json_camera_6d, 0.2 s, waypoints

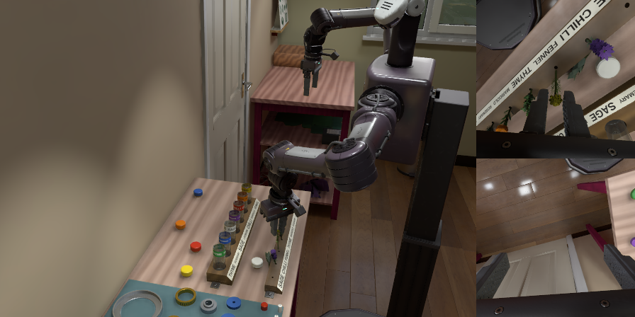R 293 -283 1805, -1 90 45, -41 40 -82, 110. L 122 220 1372, -2 81 58, -89 25 -38, 17. Base. Camera 912, 1 -90 -44
{"right": {"position": [0.293, -0.283, 1.805], "rotation": [0.912, 0.189, -0.364, -0.410, 0.404, -0.818], "gripper": 0.110}, "left": {"position": [0.122, 0.220, 1.372], "rotation": [0.457, 0.526, -0.717, -0.889, 0.252, -0.382], "gripper": 0.017}, "base": [0.000, 0.000, 0.000]}

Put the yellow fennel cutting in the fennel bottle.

{"right": {"position": [0.294, -0.283, 1.805], "rotation": [0.912, 0.189, -0.363, -0.410, 0.403, -0.818], "gripper": 0.110}, "left": {"position": [0.115, 0.175, 1.374], "rotation": [0.455, 0.528, -0.717, -0.890, 0.245, -0.385], "gripper": 0.014}, "base": [0.000, 0.000, 0.000]}
